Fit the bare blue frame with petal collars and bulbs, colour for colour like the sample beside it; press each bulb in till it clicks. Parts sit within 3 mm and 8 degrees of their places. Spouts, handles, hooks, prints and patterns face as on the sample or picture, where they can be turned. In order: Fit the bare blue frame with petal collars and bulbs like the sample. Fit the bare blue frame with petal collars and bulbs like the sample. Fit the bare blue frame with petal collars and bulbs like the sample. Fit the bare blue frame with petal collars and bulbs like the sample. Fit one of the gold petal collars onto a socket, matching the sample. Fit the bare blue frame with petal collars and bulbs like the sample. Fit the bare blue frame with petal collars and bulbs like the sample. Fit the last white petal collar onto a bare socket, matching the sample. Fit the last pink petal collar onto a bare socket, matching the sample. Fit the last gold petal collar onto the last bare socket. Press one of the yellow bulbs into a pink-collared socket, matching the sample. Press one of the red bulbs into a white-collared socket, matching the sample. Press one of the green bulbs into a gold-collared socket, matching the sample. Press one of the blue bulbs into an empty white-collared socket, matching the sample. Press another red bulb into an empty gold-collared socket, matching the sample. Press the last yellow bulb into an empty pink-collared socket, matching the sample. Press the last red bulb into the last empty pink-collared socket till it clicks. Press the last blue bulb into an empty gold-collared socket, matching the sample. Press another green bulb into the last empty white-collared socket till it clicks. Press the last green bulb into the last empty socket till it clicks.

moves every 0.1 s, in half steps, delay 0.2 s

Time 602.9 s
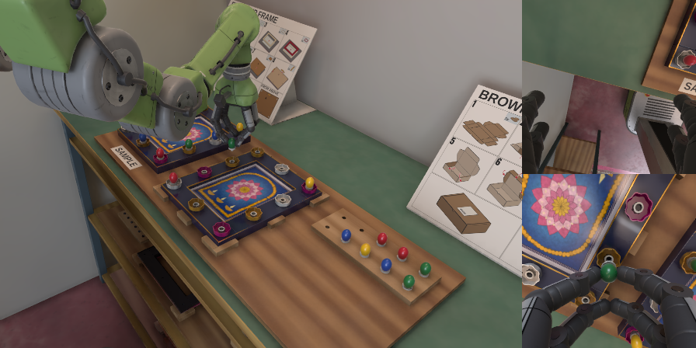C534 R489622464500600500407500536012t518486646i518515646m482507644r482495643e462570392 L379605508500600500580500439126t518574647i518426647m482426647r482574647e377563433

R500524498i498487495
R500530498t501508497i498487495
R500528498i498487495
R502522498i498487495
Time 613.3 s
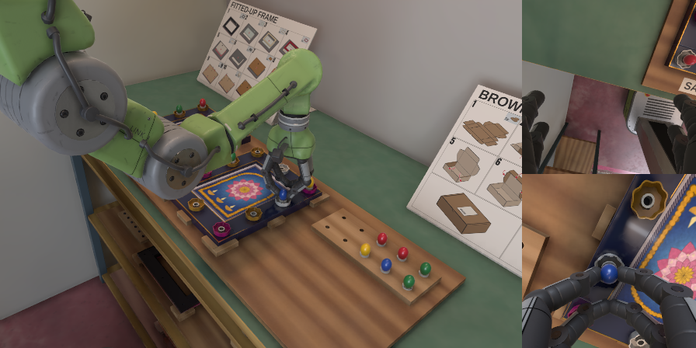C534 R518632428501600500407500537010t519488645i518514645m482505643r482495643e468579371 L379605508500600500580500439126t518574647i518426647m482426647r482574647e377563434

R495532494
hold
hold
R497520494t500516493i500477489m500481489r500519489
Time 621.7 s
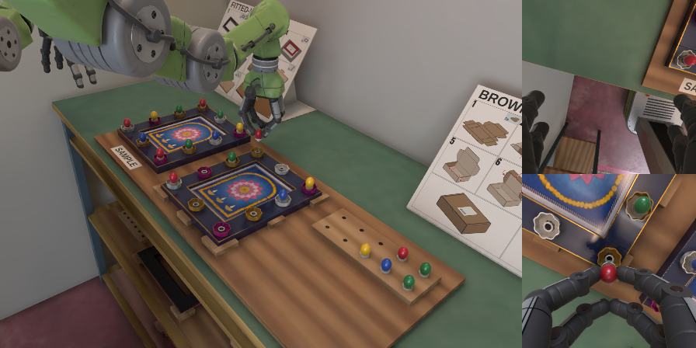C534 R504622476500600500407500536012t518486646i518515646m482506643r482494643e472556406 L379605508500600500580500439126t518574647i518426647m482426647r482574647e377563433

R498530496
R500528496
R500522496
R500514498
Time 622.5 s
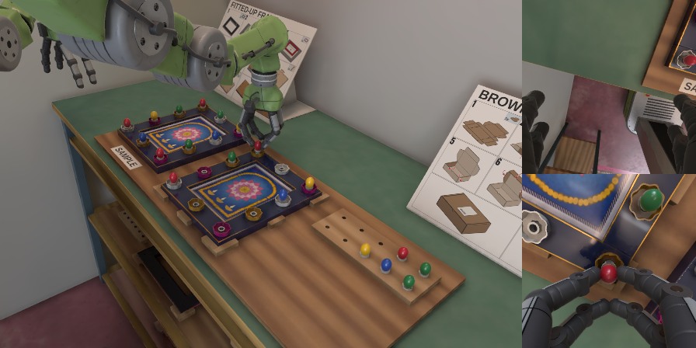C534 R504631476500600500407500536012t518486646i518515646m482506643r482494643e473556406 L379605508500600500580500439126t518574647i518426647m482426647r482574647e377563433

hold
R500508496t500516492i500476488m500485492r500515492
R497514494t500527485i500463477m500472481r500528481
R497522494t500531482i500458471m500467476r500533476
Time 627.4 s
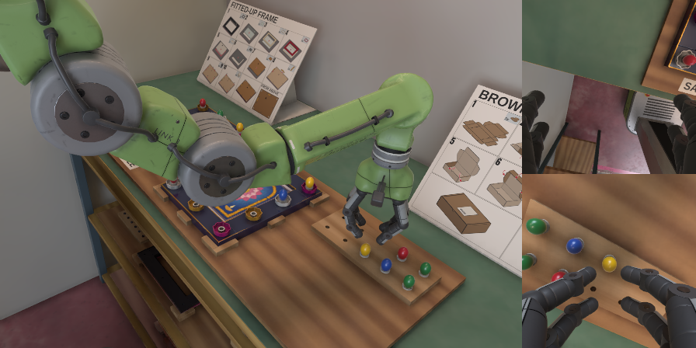C534 R555628393500600500407500536024t519480647i518520646m482520646r482480647e485574362 L379605508500600500580500439126t518574647i518426647m482426647r482574647e377563433

R498528498
R498518498
R498508498
hold
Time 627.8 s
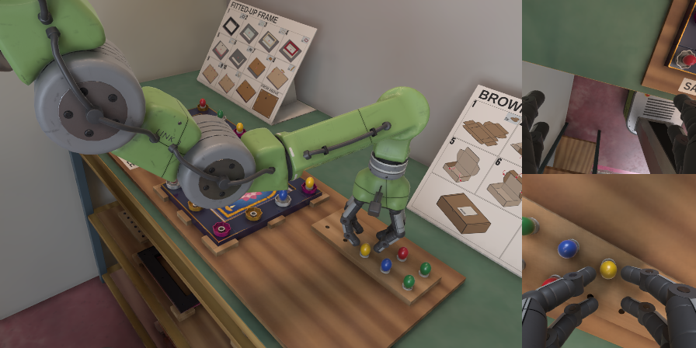C534 R555635393500600500407500536024t519480647i518520646m482520646r482480647e484575362 L379605508500600500580500439126t518574647i518426647m482426647r482574647e377563433

hold
R500500498500502500500t500503500i500498500m500498500r500503500
Rt500505500i500496500m500495500r500505500
Rt500505500
R498498498t500505500i500496500m500495500r500505500
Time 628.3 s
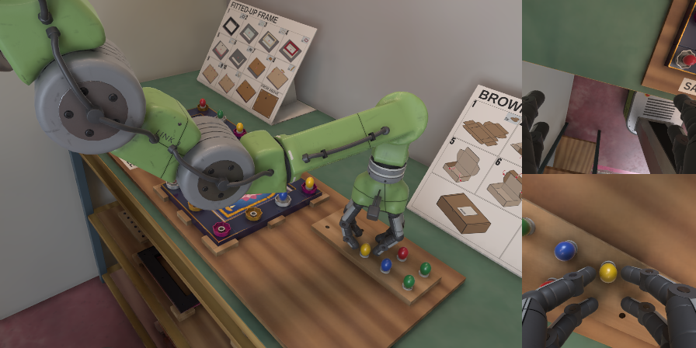C534 R555636393500600500407500537022t519481647i518519646m482520646r482481647e484575362 L379605508500600500580500439126t518574647i518426647m482426647r482574647e377563433

Rt500501500i500499500m500499500r500501500
Rt500504498i500494498m500495498r500505498
Rt500507497i500489496m500491496r500509496
Rt500509496i500487495m500488495r500512495
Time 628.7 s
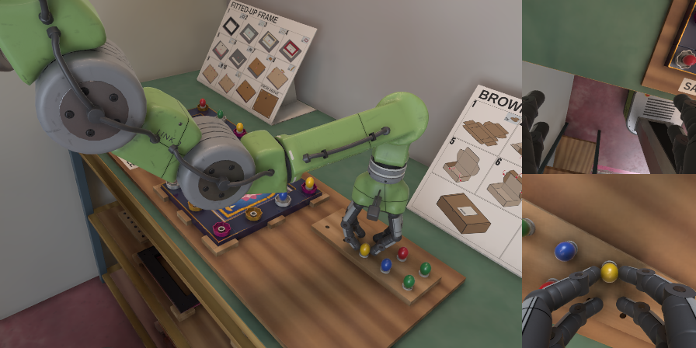C534 R555635393500600500407500537016t519485647i518517647m482515646r482486647e484575362 L379605508500600500580500439126t518574647i518426647m482426647r482574647e377563433

Rm500492497
R498496498t500509497i500487495m500495498
R498490498
R498476500
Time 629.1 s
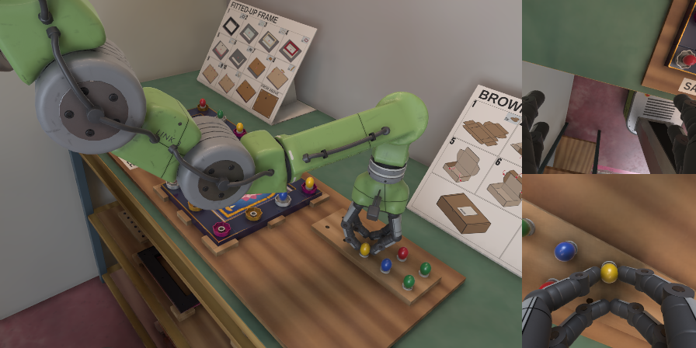C534 R555635393500600500407500537013t519486646i518515646m482507643r482494643e484575362 L379605508500600500580500439126t518574647i518426647m482426647r482574647e377563433

R496460502
R481444512
R463438526
R438450543
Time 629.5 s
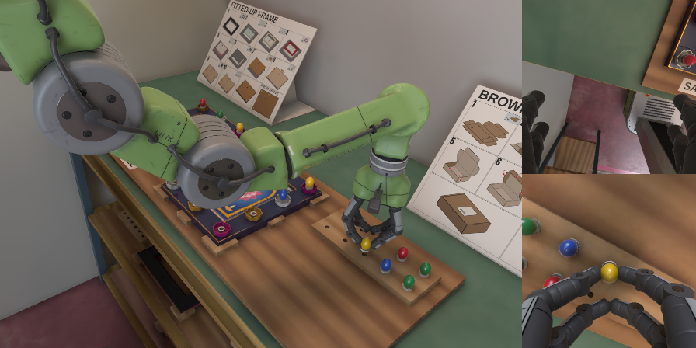C534 R554629394500600500407500537013t519486646i518515646m482507643r482494643e483574362 L379605508500600500580500439126t518574647i518426647m482426647r482574647e377563433

R418468557
R408486564
R407494566
R407500566
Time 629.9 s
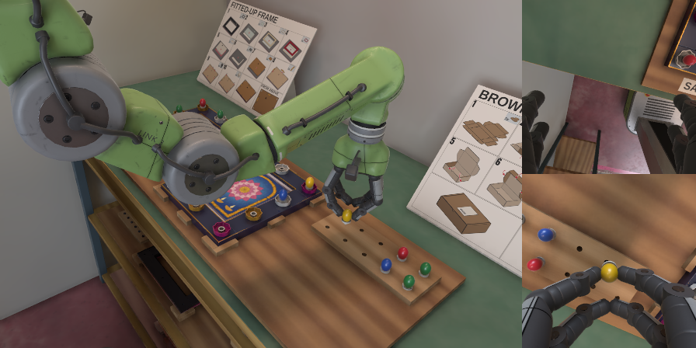C534 R540620404501600500407501537013t519486646i518515646m482507643r482494643e475576364 L379605508500600500580500439126t518574647i518426647m482426647r482574647e377563433

R407502566
R408500564
R408498564
R408500564
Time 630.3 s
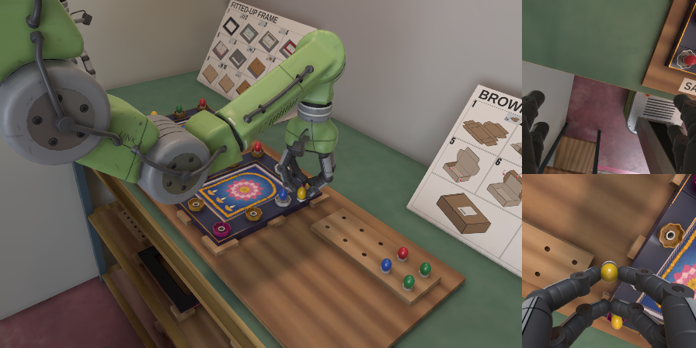C534 R521620418501600499407501537013t519486646i518515646m482507643r482494643e466578367 L379605508500600500580500439126t518574647i518426647m482426647r482574647e377563433

R408500564
R408500564
R408500564
R408500564
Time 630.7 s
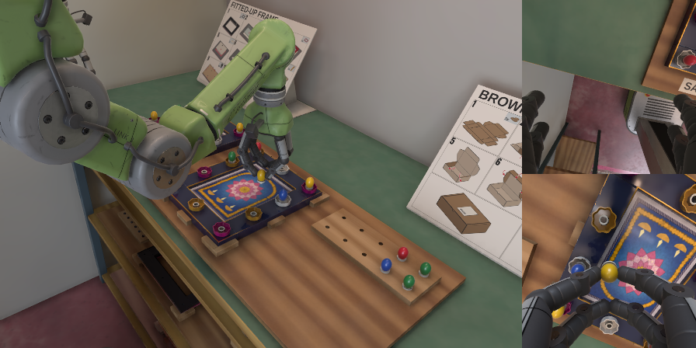C534 R501620432501600499407501537013t519486646i518515646m482507643r482494643e460579371 L379605508500600500580500439126t518574647i518426647m482426647r482574647e377563433

R412500562
R423502554
R436504543
R457506529
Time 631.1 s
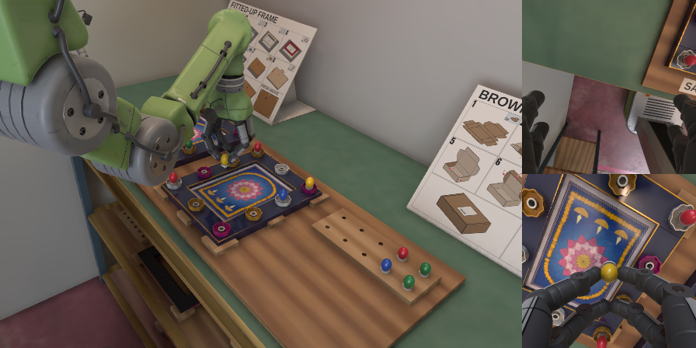C534 R482621446501600499407501537013t519486646i518515646m482507643r482494643e456578377 L379605508500600500580500439126t518574647i518426647m482426647r482574647e377563433

R476508517
R488504505
hold
hold
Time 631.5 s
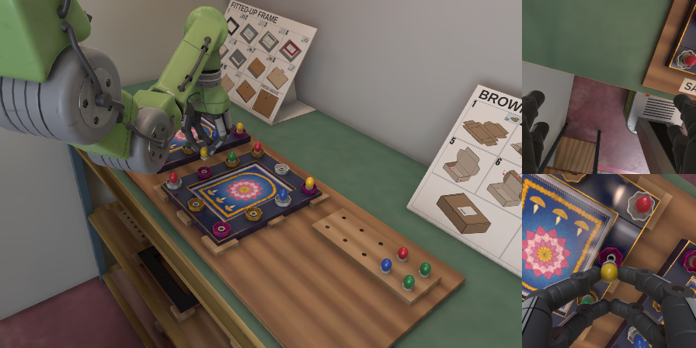C534 R474622452500600499407501537013t519486646i518515646m482507643r482494643e454578380 L379605508500600500580500439126t518574647i518426647m482426647r482574647e377563433

hold
hold
hold
R502500498
hold
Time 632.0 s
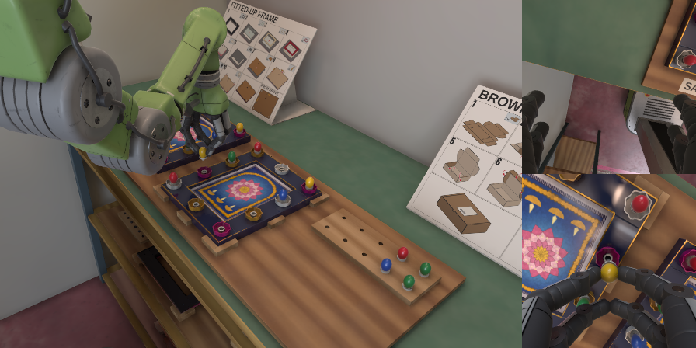C534 R473622452500600500407500537013t519486646i518515646m482507643r482494643e454578380 L379605508500600500580500439126t518574647i518426647m482426647r482574647e377563433

R502498496
hold
hold
hold
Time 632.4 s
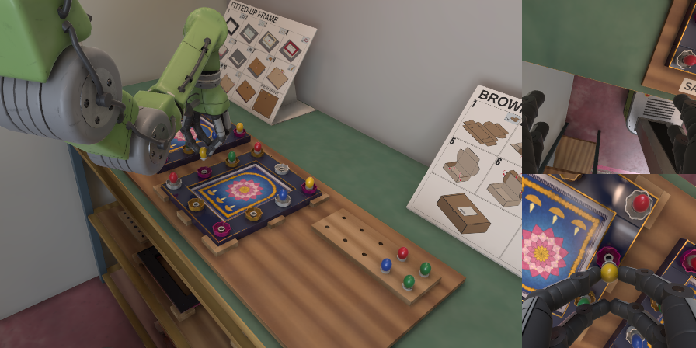C534 R474622452500600500407500537013t519486646i518515646m482507643r482494643e454578380 L379605508500600500580500439126t518574647i518426647m482426647r482574647e377563433

R500512498
R500526496
R502530496
R502528496
R500522498
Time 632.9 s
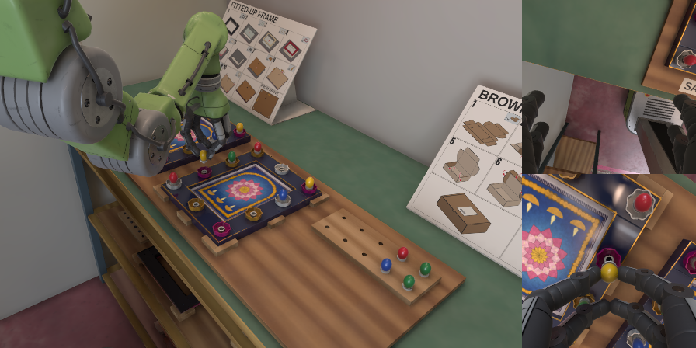C534 R474626452500600499407500537013t519486646i518515646m482507643r482494643e454579379 L379605508500600500580500439126t518574647i518426647m482426647r482574647e377563433

R500516498
R500512498
R500510498
hold
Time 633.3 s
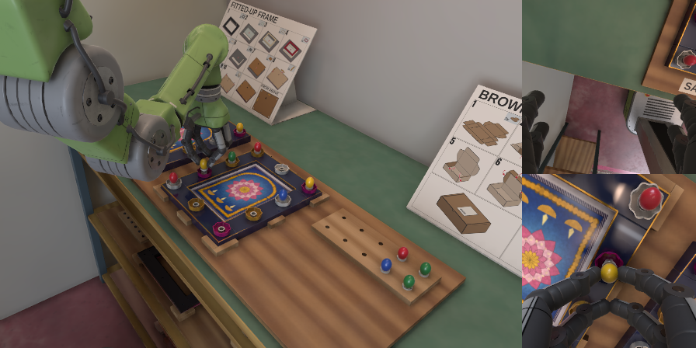C534 R474631452500600500407500537013t519486646i518515646m482507643r482494643e454580379 L379605508500600500580500439126t518574647i518426647m482426647r482574647e377563433

hold
R500506496t500512495i500483493m500491496r500509496
R500512496t500522489i500470484m500478488r500521488
R499518494t500531481i500458472m500467477r500533476
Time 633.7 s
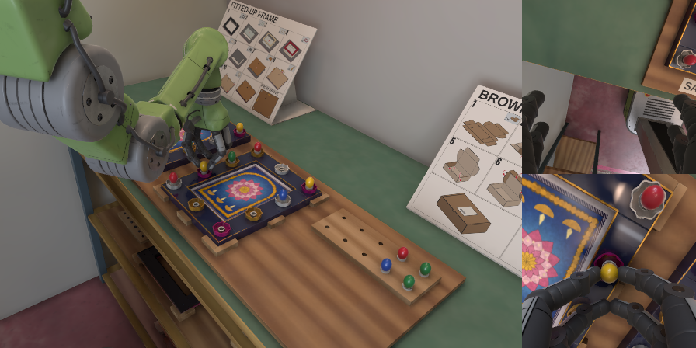C534 R474632452500600500407500537012t519487646i518515646m482507643r482494643e454580379 L379605508500600500580500439126t518574647i518426647m482426647r482574647e377563433

R499526494
R499530492
R499530492
R499530494
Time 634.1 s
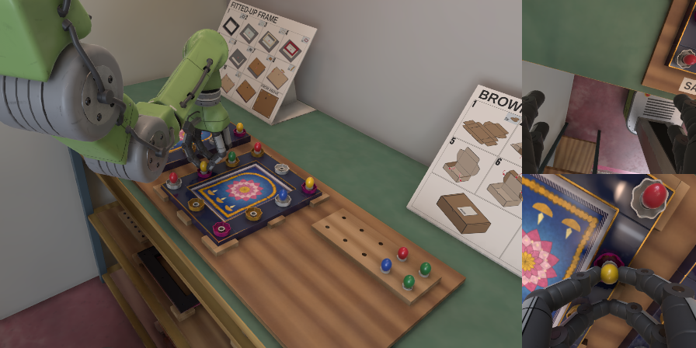C534 R474633452500600500407500537010t519488645i518514644m482505642r482496642e454580379 L379605507500600500580500439126t518574647i518426647m482426647r482574647e377563434

hold
hold
R499520494t500516493i500477490m500482490r500518490
R499512494t500501500i500499500m500499500r500501500
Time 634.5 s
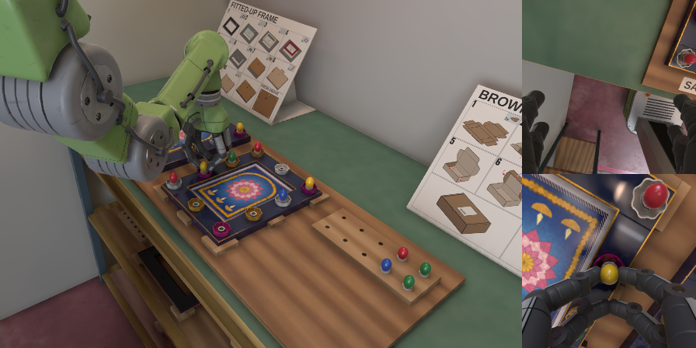C534 R474633452500600500407500537010t519488645i518514644m482505642r482496642e454580379 L379605507500600500580500439126t518574647i518426647m482426647r482574647e377563434

R500506496t500499500i500500501m500501500r500499500
R500500496t500499500i500501500m500501500r500499500
R500496496t500499500i500501500m500501500r500499500
R500494496t500498500i500501500m500502500r500498500
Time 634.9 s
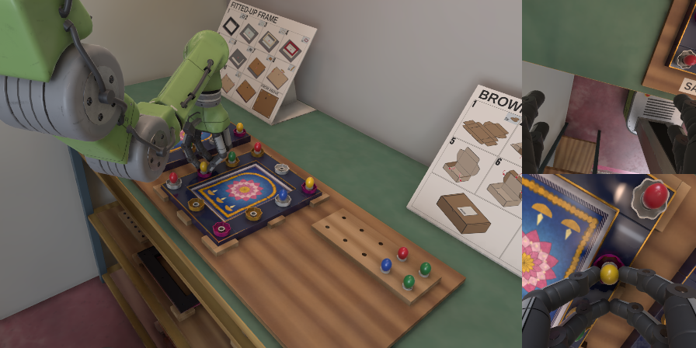C534 R474633452500600499407500537015t519485645i518517645m482507643r482493643e454581379 L379606508500600500580500439126t518574647i518426647m482426647r482574647e377564434

R500482496i500501500
R502470496
R509462493m500504500r500496500
R521462486t500498501i500501501m500507502r500492502
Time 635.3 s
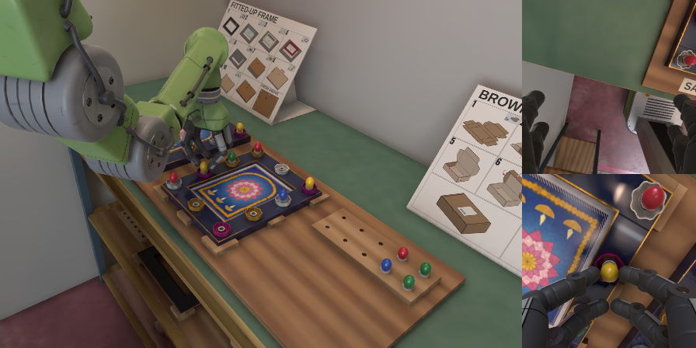C534 R474630452500600500407500537018t519484645i518518645m482509643r482492643e454580378 L379605508500600500580500439126t518574647i518426647m482426647r482574647e377563433

R545470471t500497501m500509503r500491503
R568482455i500501501r500492503
R583492445i500501501m500505502
R590498440r500497501
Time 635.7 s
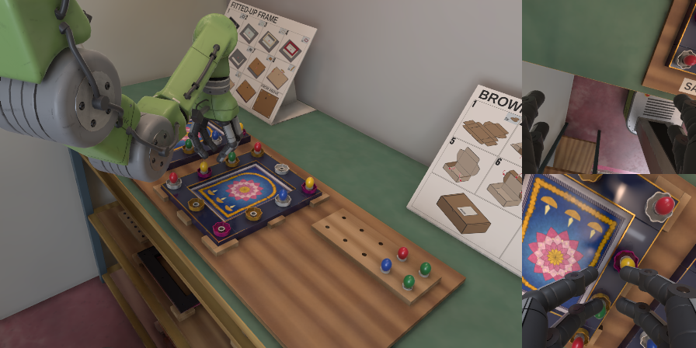C534 R483623447500600500407500537022t519481646i518519646m482517646r482483646e456579376 L379605508500600500580500439126t518574647i518426647m482426647r482574647e377563433

R594498440
R594498442t499499500m500501500
R592500442m500501500r500499500
R592500440
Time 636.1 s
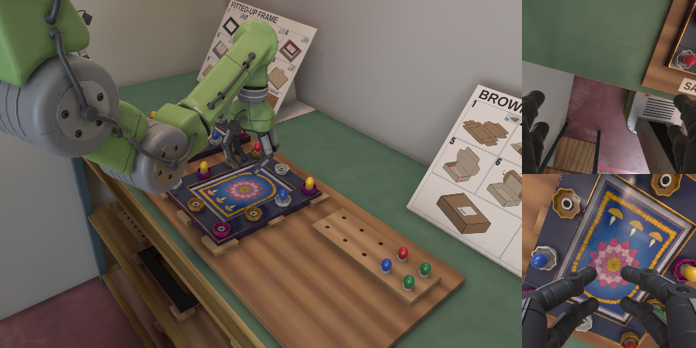C534 R503623434499600500407499537023t519480646i518520647m482519647r482481647e462579371 L379605508500600500580500439126t518574647i518426647m482426647r482574647e377563433

R594498440
R594498440
R592498440
R592500440
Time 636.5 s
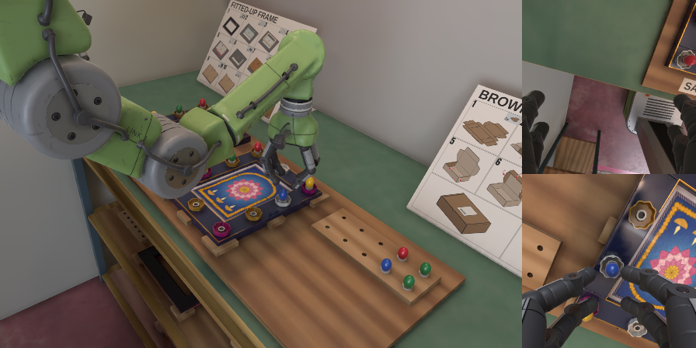C534 R523623422499600500407499537024t518480646i518520647m482520647r482480647e470578369 L379605508500600500580500439126t518574647i518426647m482426647r482574647e377563433

R592498440
R592498440
R592498440
R592498442
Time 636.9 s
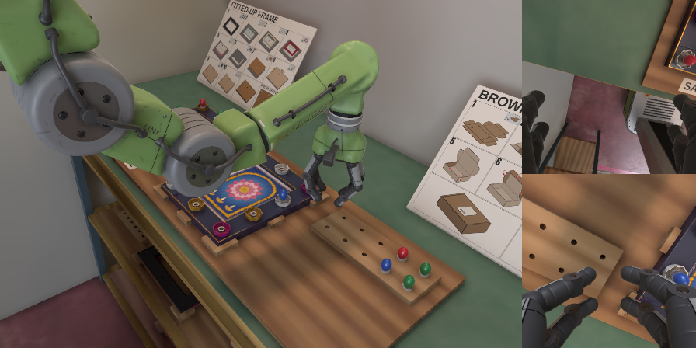C534 R543623410499600500407499537024t518480646i518520647m482520647r482480647e480574368 L379605508500600500580500439126t518574647i518426647m482426647r482574647e377563433

R592500442
R588502442
R575510450
R560516461
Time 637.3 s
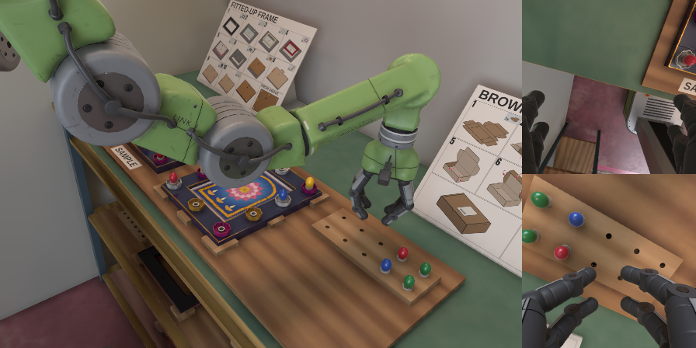C534 R563623397499600500407499537024t518480646i518520647m482520647r482480647e493568366 L379605508500600500580500439126t518574647i518426647m482426647r482574647e377563433

R538518476
R517518490
R504512498
R498502498
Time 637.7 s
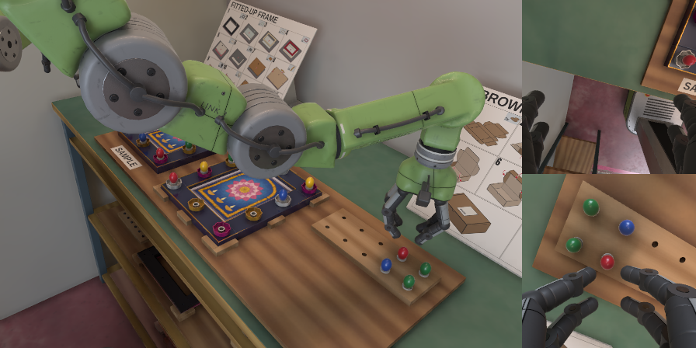C534 R572628392499600500407499537024t518480646i518520647m482520647r482480647e500564365 L379605508500600500580500439126t518574647i518426647m482426647r482574647e377563433

hold
hold
hold
hold
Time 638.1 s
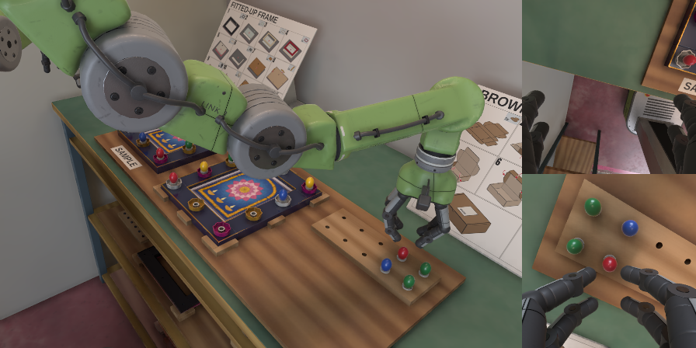C534 R572628392500600500407500537024t518480646i518520647m482520647r482480647e500565365 L379605508500600500580500439126t518574647i518426647m482426647r482574647e377563433

hold
R498498500
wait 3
R496514498500498500500
R496528498
R498532500
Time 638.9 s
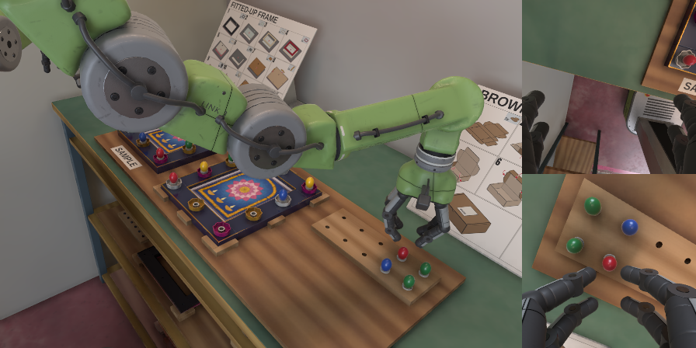C534 R572629392500600500407500537024t518480646i518520647m482520647r482480647e500565365 L379605508500600500580500439126t518574647i518426647m482426647r482574647e377563433

R500526500
R498518498
R498508498
hold
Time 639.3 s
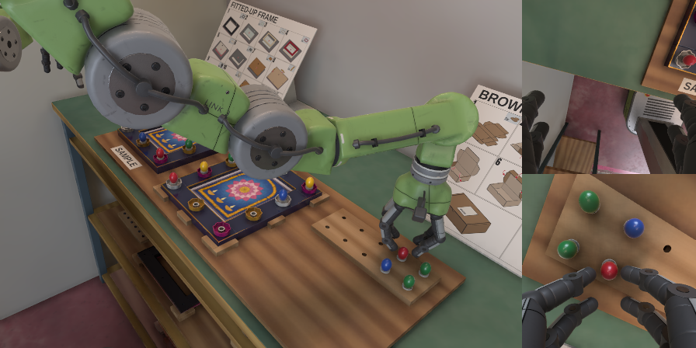C534 R572635392500600500407500536024t518480646i518520647m482520647r482480647e500565365 L379605508500600500580500439126t518574647i518426647m482426647r482574647e377563433

hold
Rt500502501i500497500m500497500r500503500
R498498498t500504501i500495500m500495500r500505500
Rt500504500i500495500m500495500r500505500
Rt500506500i500495500m500495500r500505500
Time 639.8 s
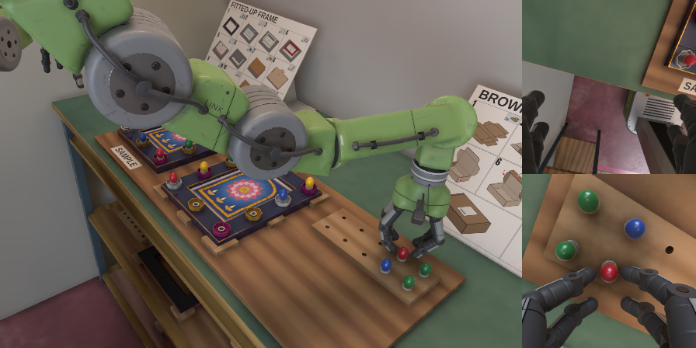C534 R572635392500600500407500536022t518481647i518519647m482519647r482481647e500565365 L379605508500600500580500439126t518574647i518426647m482426647r482574647e377563433

Rt500505498i500494498m500495498r500506498
Rt500507497i500490496m500491496r500509496
Rt500509496i500486494m500488495r500512495
R498496498m500491496r500509496
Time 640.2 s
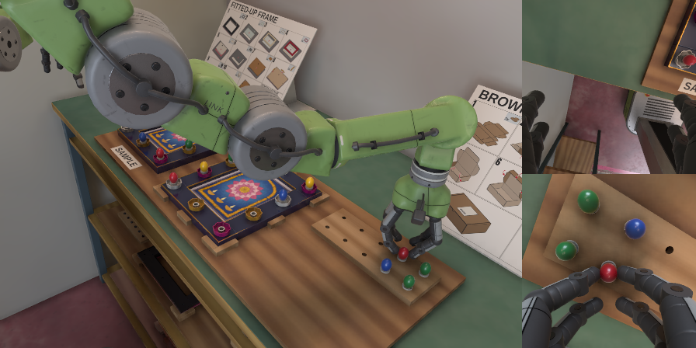C534 R572635392500600500407500536014t518485647i518515647m482513646r482487646e500565365 L379605508500600500580500439126t518574647i518426647m482426647r482574647e377563433

R498490498i500486495m500494498
R498476498
R494462499
R476446503
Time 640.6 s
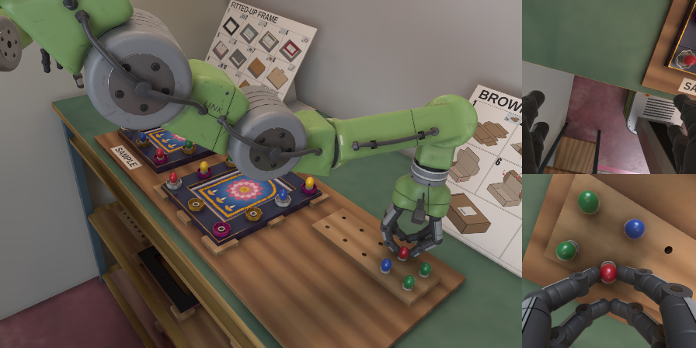C534 R572634392500600500407500536013t518485646i518514646m482506643r482494643e500565365 L379605508500600500580500439126t518574647i518426647m482426647r482574647e377563433

R456438505
R427448510500500500500
R403466512
R391484514
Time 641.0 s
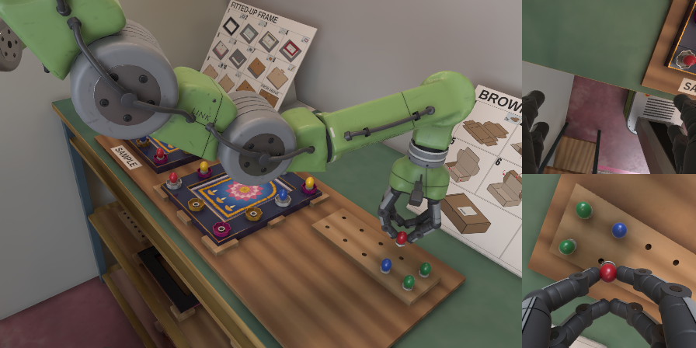C534 R566623392501600500407501536012t518485646i518514646m482506643r482494643e492569364 L379605508500600500580500439126t518574647i518426647m482426647r482574647e377563433

R389494516
R387500516
R387502514
R389502514
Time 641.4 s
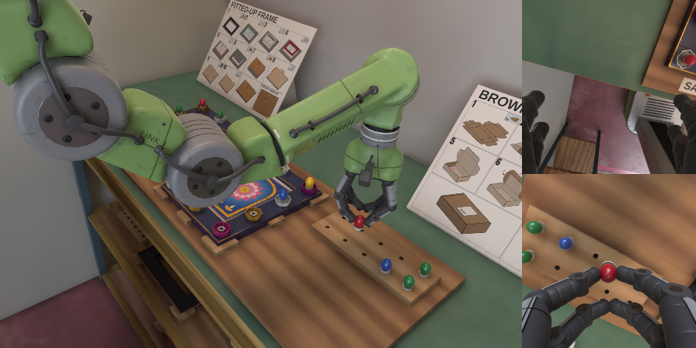C534 R543620396501600500407501536012t518485646i518514646m482506643r482494643e474577360 L379605508500600500580500439126t518574647i518426647m482426647r482574647e377563433

R389502514
R387502514
R387502514
R389504514
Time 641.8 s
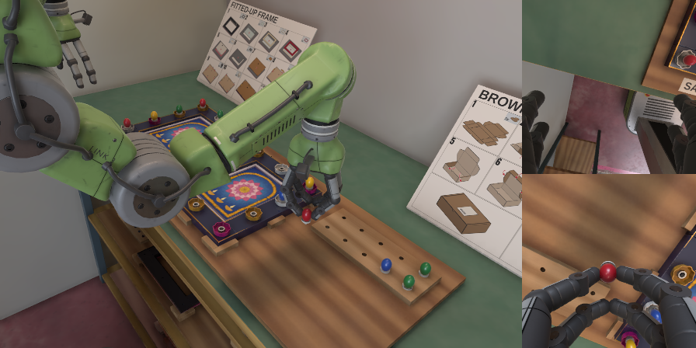C534 R520620399501600500407501536012t518485646i518514646m482506643r482494643e458581355 L379605508500600500580500439126t518574647i518426647m482426647r482574647e377563433

R393504513e448500461
R405506510
R422506508
R446510506
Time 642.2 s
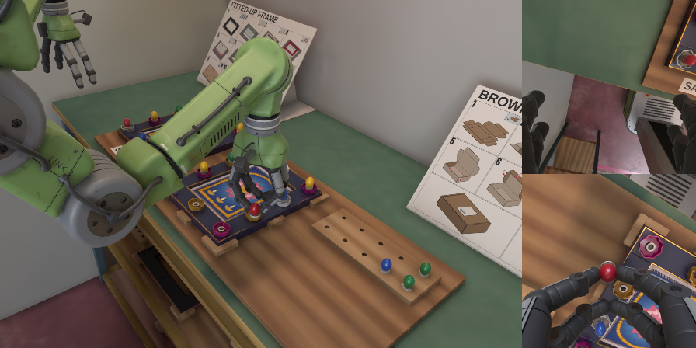C534 R497620402501600500407501536012t518485646i518514646m482506643r482494643e446582347 L379605508500600500580500439126t518574647i518426647m482426647r482574647e377563433

R466510504
R484508500
hold
hold
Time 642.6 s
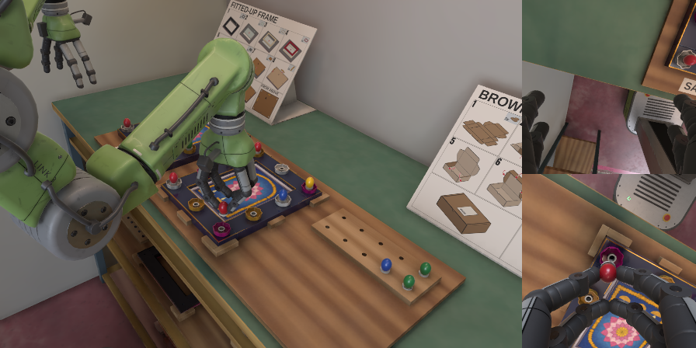C534 R487622403501600500407501536012t518485646i518514646m482506643r482494643e444583344 L379605508500600500580500439126t518574647i518426647m482426647r482574647e377563433

hold
R500512500
R500526500
R500530498
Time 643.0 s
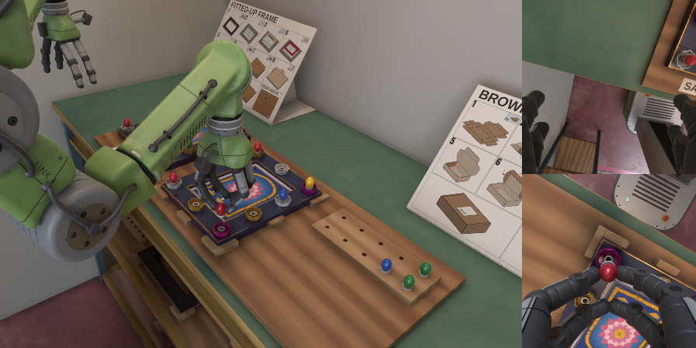C534 R487623403500600500407500536012t518485646i518514646m482506643r482494643e444583344 L379605508500600500580500439126t518574647i518426647m482426647r482574647e377563433

R500528498
R500522498
R498516498
R498512498
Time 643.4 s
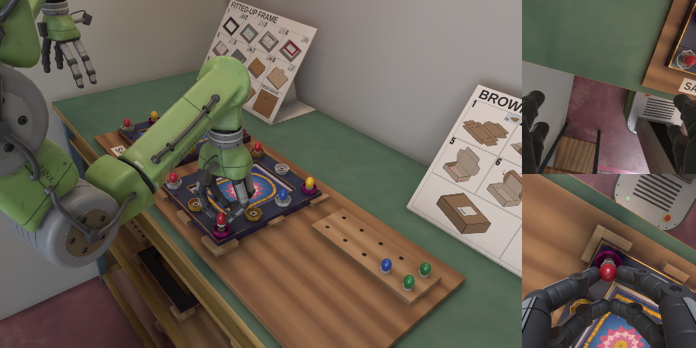C534 R487630404500600500407500536012t518485646i518514646m482506643r482494643e443585343 L379605508500600500580500439126t518574647i518426647m482426647r482574647e377563433

R500510498
hold
hold
R500506496t500512495i500482492m500491496r500509496
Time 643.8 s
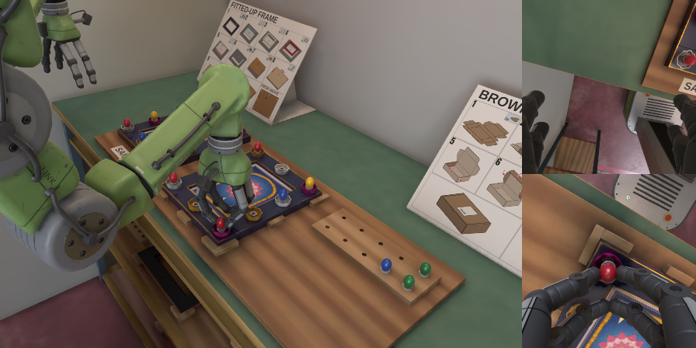C534 R487631404500600500407500536012t518485646i518514646m482506643r482494643e443585343 L379605508500600500580500439126t518574647i518426647m482426647r482574647e377563433

R500510496t501522490i500469483m500478488r500522488
R500516496t501531482i500458471m500467476r500533476
R498522496i500458471r500533476
R497524494t500531482i500458471m500467476r500533476
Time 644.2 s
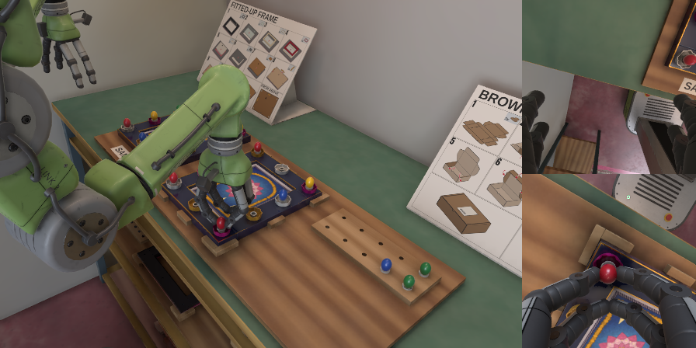C534 R487632404501600500407501536011t519486646i518513645m482505643r482495643e443586343 L379605508500600500580500439126t518574647i518426647m482426647r482574647e377563433

R497526494
R497526494
hold
hold
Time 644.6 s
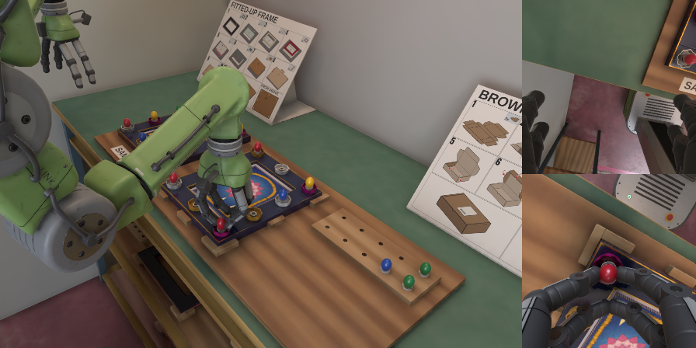C534 R487633404501600500407501536010t519487645i518513645m482505643r482495642e443586343 L379605507500600500580500439126t518574647i518426647m482426647r482574647e377563433

R497516494t500517493i500476489m500482490r500518490
R498510496t500501500i500499500m500499500r500501500
R500504496t500499500i500501500m500501500r500499500
R500500496t500499500i500501500m500501500r500499500
R500498498t500499499i500501500m500501499r500499499
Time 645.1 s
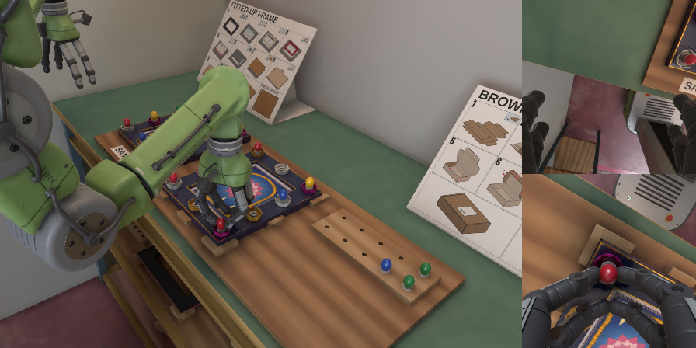C534 R487633404500600499407501536014t519485646i518515645m482506644r482493644e443586343 L379605508500600500580500439126t518574647i518426647m482426647r482574647e377563433

R498494498t500498500i500501500m500502500r500498500
R498482496t500497500i500502500
R500470496
R510464495i500501500m500504501r500496501
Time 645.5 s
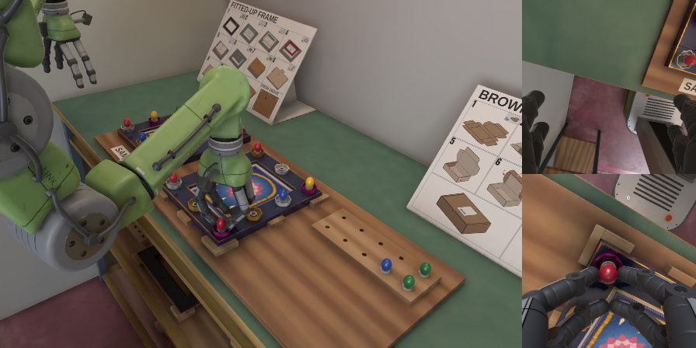C534 R487631404500600500407500536018t519483646i518517645m482508643r482492643e443585343 L379605508500600500580500439126t518574647i518426647m482426647r482574647e377563433

R523464493i500501501m500508502r500492502
R551472487t500499501i500502501m500509503r500491503
R576484478m500508502r500492502
R592492474
